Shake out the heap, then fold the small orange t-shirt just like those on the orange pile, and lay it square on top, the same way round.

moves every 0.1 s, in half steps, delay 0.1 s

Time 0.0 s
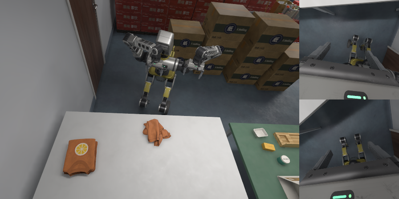C551 R530710483500600500404500527110e478669531 L602699472500600500404500527110e650671518

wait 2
L506500499499498502500
L514498497499496502500
L524498497496492502500
L531498497495490504500e521510519
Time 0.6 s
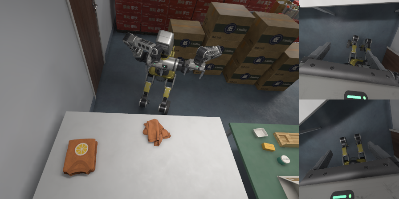C551 R530710483500600500404500527110e478669531 L604699472499600499403499525110e652672519

L538500497495488507500e526514523
L546500498494486508500e532520524
L552502495493484510500e538526526
L557506496492482511500e539532527
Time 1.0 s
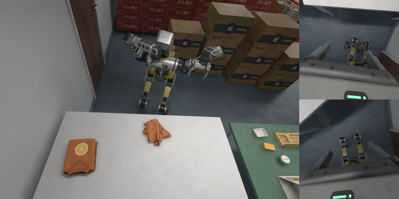C551 R530710483500600500404500527110e478669531 L613699471494600494401495515110e657675523

L561512496492482511500e542538527
L563518497494482513500e545544526
L563524497494482515500e544550524
L559530495496484517500e543558518
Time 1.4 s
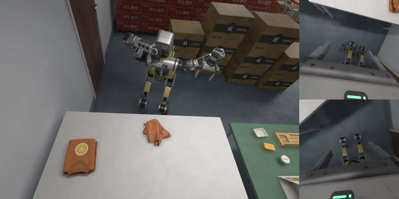C551 R530710483500600500404500527110e478669531 L626702470485598487401485502110e666683529

L553536493496486517500e541562514
L546542490497488518500e539566507
L536548486497490518500e534572500
L524552483499494516500
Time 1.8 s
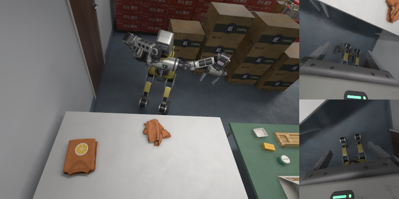C551 R530710483500600500404500527110e478669531 L637710469473595483404472493110e676697532

L510554478499496516500
L498552474498500513500e518570471
L483550471498504510500e512568462
L468546468498508510500e504562452
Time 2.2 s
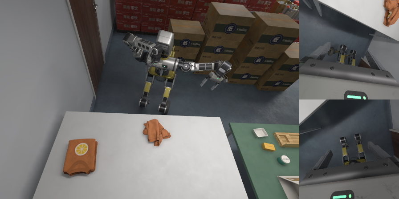C551 R530710483500600500404500527110e478669531 L639722464463591481408461492110e681713528

L455540466497512508500e497556444
L445532467495514504500e490544437
L437524468493516500500e484536435
Re501498498 L430514471491516499500e480524435
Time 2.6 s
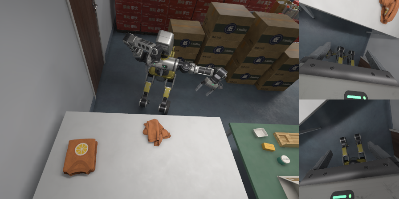C551 R530710483500600500404500527110e478669531 L628730456457588482410457502110e681725517

L425508475489518495500e474512436
Re498498499 L421500477487518491500e470500435
Re498502499 L422498482488518489500e468490441
L429492487484516489500e468484448
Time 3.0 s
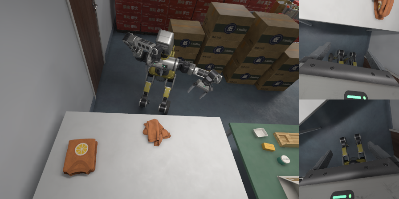C551 R530710483500600500404500527110e478669531 L612731451459589480409462517110e675728502

L434488490483516486500e467476453
L437486493483514486500e466470457
L442484496483512486500e467468463
L448486498483512486500e469462471
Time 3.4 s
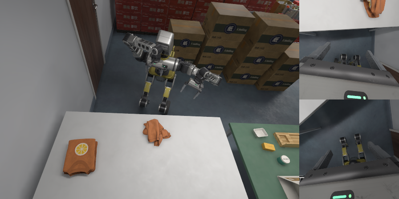C551 R530710483500600500404500527110e478669531 L598729449466590473408475531110e668723491

L454486500483510486500e472460478
L463486501485508487500e474466482
L470488501486506488500e476468486
L474490502488506489500e481474489
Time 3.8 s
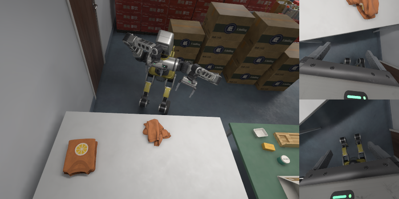C551 R530710483500600500404500527110e478669531 L588726449474590465409489540110e662715486

L477490501488504489500e481472492
L483492500490504493500e485480494
L490494500493502495500e494488498
L494498501e496492499
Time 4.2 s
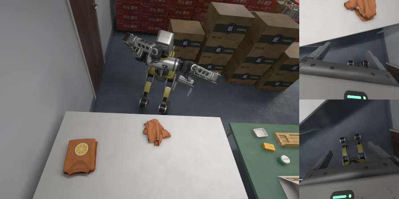C551 R530710483500600500404500527110e478669531 L584724449479589459410499543110e658710484

L497498501498500499500
hold
L500500500
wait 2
B505500500
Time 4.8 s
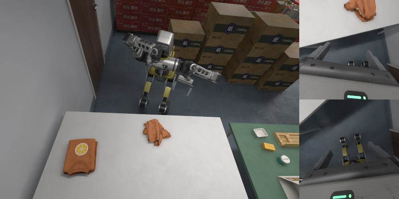C551 R530710483500600500404500527110e478669531 L584723449480588458410500543110e657709484

B516500500
B531500500
B544500500
B553500500
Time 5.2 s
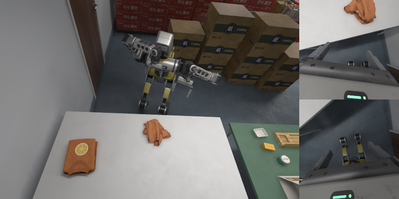C551 R528709477500600500404500527110e476669525 L582723443480588457410500543110e656709478

B559500500
B560500500
B558500500
B552500499
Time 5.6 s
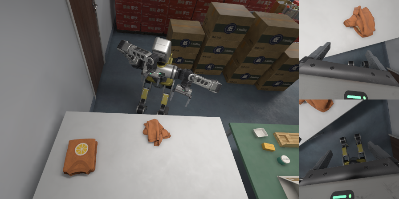C551 R521710453500600500404500527110e469669501 L575723419480588458410500543110e649709454

B542500499
B529500500
B514500501
B507500506
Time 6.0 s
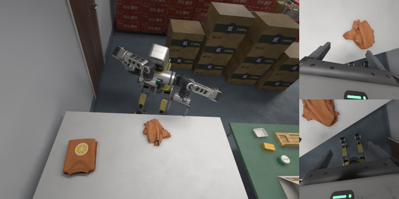C551 R516710434500600500404500527110e464669483 L570724400480588458410500543110e644709435

B511500519
B523501536
R501502496 L502502497 B534502551
B541502560
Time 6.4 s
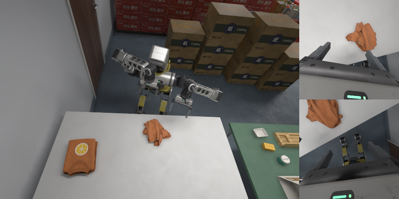C551 R519709428500600500402500522110e465669473 L575723397482588456407500538110e647709436

B542502563
B539502558
B531501547
B521501531
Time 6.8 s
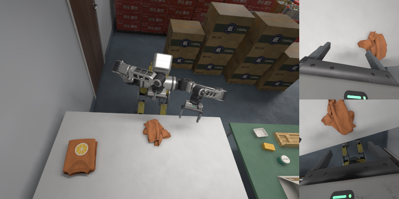C551 R532710407500600500400500504110e471669442 L593723387490588454402500521110e656709438

B509500514
L497500501
hold
hold
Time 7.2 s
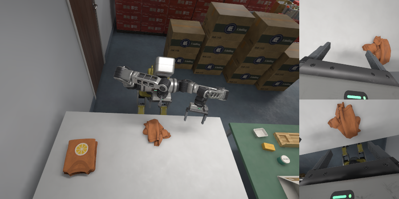C551 R537710401500600500400500498110e474669432 L599723384493588454401500515110e659709439

hold
hold
L494504498501514498500
L487508494504530498495
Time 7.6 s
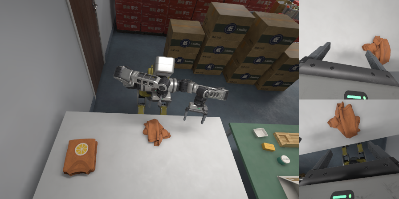C551 R537710402500600500400500498110e473669433 L598724385493588454401500516110e659709439

L484512491505534496500
L481516492505534496500
L479518492505536496500
L477520491505536496495
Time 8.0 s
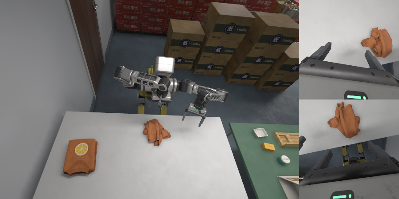C551 R537710402500600500400500498110e473669433 L594726383484590460409501541105e658711437

L476522493505534496500
L474524492503534495500
L474526492503534495500
L474528492505534496495
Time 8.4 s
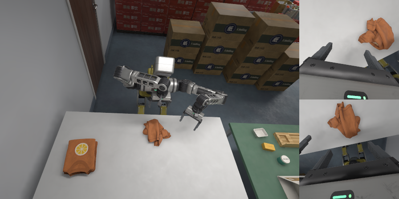C551 R537710402500600500400500498110e473669433 L589731381477592468423503563100e656713433

L473528493504534498500e488508482
L473530493504534498500e485508480
L473530493505534496500e483506479
L473530493505534496495
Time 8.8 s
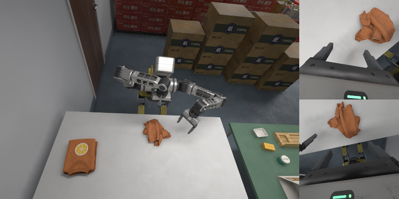C551 R537710402500600500400500498110e473669433 L583738379473594478442502581095e653715429

L472530498505536496500
L474532499505534496500
L474536499501530498500
L474538499500524500500
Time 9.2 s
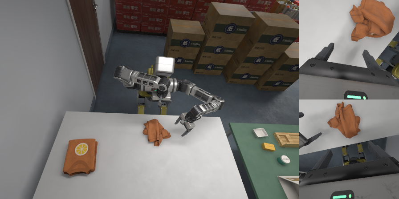C551 R537710402500600500400500498110e473669433 L577745379471595489464500593090e649717424

L474542499500522500500
L471546499500522500496
L471548499500524500500
L476544500500524500500
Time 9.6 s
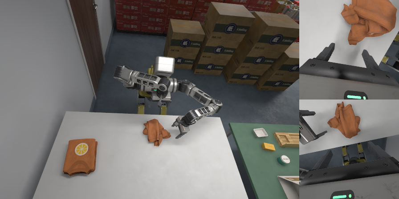C551 R537710402500600500400500498110e473669433 L571754378470595494481500598086e646722420

L480538501500522500500
L484530501500520500500
L491516499500514500500
hold
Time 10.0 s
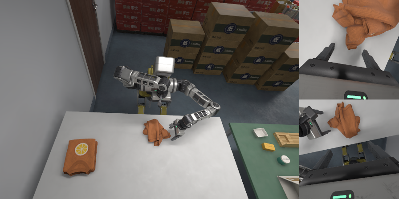C551 R537710402500600500400500498110e473669433 L567762379469595500497499600086e643726417

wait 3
L500500500
L499504502
L498508503
L496512502
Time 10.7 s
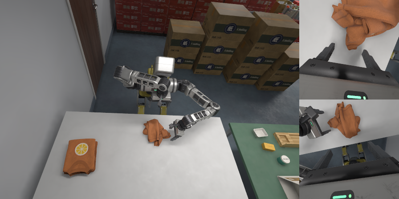C551 R537710402500600500400500498110e473669433 L567762378469595500498500600086e643726417

L497512501
L496510502e503498502
L498510503
L498510503
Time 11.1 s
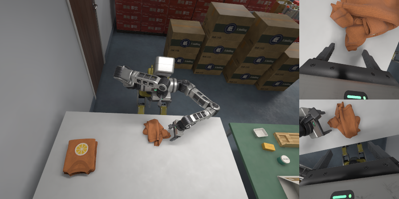C551 R537710402500600500400500498110e473669433 L566764379469595500498500600086e643727417

L497512501
L496512502497498501500
L496512502
L499510502500500500500
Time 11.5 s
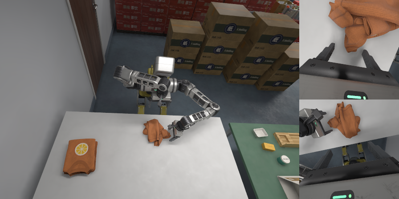C551 R537710402500600500400500498110e473669433 L566767379469595499498500600086e643728417

L499510502
L497512501
L497512501
L499512502
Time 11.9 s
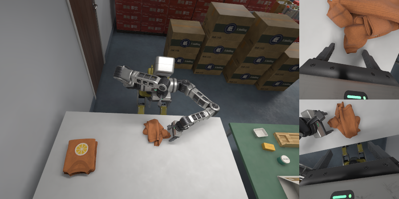C551 R537710402500600500400500498110e473669433 L565769380469595499498500600086e643729417

L499512502
L499512502
L500510500
L500510500
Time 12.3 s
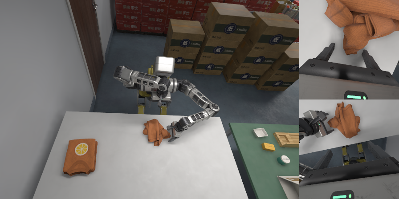C551 R537710402500600500400500498110e473669433 L565772380469595499498500600086e643730417

L500512500
L500512500
L500500500
hold
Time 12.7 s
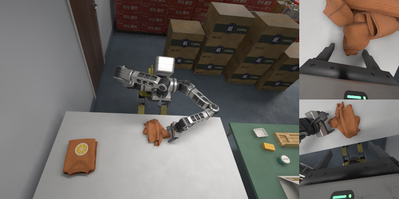C551 R537710402500600500400500498110e473669433 L565773380469595499498500600086e643731417

hold
hold
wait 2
L500500500500500500484
hold
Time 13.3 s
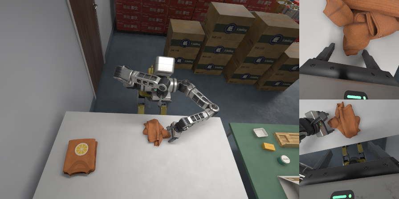C551 R537710402500600500400500498110e473669433 L565773380469595499498500600086e643731417

hold
hold
L500500500500498500485
hold
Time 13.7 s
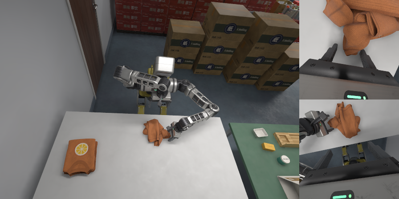C551 R537710402500600500400500498110e473669433 L565773380469595499498500600057e643731417

L500498500
L500498500500502500485
hold
L500500500500500500500
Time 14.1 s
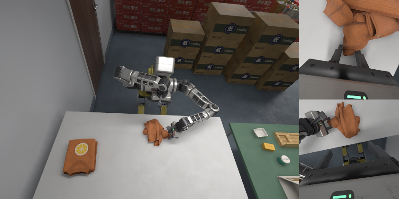C551 R537710402500600500400500498110e473669433 L565773380469595499498500600040e643731417

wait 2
L500500500500500500490
hold
L500500500500500500490
hold
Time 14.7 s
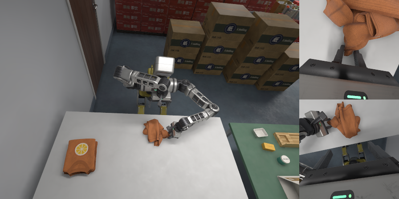C551 R537710402500600500400500498110e473669433 L565773380469595499498500600030e643731417

L500500500500500500490
hold
L500500500500500500495
L500500500500500500495
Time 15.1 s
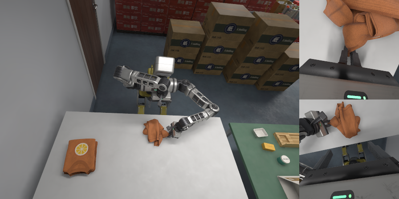C551 R537710402500600500400500498110e473669433 L565773380469595499498500600011e643731417

hold
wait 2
L500502500500500500490
hold
hold
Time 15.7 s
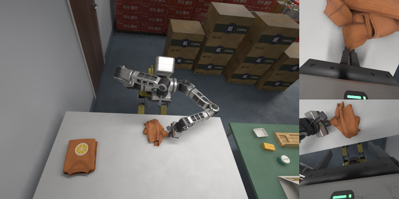C551 R537710402500600500400500498110e473669433 L565773380469595499498500600005e643731417

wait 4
L509486501
L519470501
L526456501
L530452502
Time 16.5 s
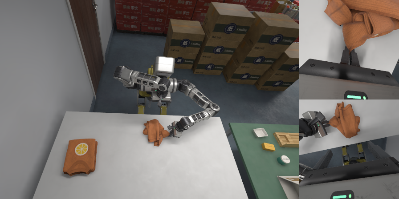C551 R537710402500600500400500498110e473669433 L567770380469595499498500600005e645730418

L537454503
L538456505
L543460505501500503500
L550462505501502506500
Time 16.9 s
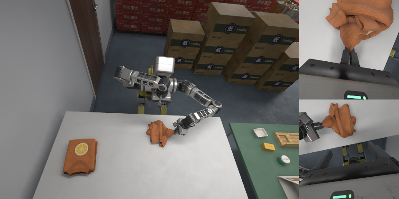C551 R537710402500600500400500498110e473669433 L574760381469595499497500600005e649726421

L557464506500502507500
L559464507500500507500
L560468508502500508500e534490543
L558472508502500508500e530496541
